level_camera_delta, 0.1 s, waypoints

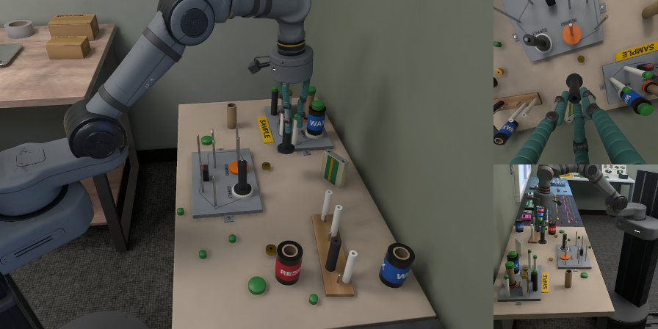R 119 540 851, 8 100 1, -55 4 83, 28. Base. Camera 718, 0 62 78, 100 0 0

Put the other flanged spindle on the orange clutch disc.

R410450510500501501492 B500500500
